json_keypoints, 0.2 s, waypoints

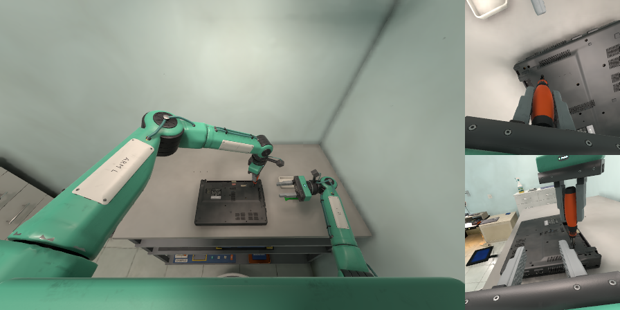R 525 -229 119, -1 99 -12, 100 1 0, 50. L 595 -119 127, 0 0 -100, -84 54 0, 26. Base. Head 0 46. Camera 135 -2 760, 69 0 -72, 0 -100 0
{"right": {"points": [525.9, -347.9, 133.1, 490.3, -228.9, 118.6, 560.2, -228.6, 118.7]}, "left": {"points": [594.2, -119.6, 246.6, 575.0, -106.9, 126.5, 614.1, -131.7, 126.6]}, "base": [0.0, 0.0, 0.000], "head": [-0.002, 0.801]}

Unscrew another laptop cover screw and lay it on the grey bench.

{"right": {"points": [526.2, -347.9, 132.7, 490.7, -228.9, 118.3, 560.6, -228.6, 118.3]}, "left": {"points": [594.6, -118.7, 241.5, 584.8, -118.9, 121.5, 604.8, -119.4, 121.5]}, "base": [-0.1, -0.1, 0.000]}
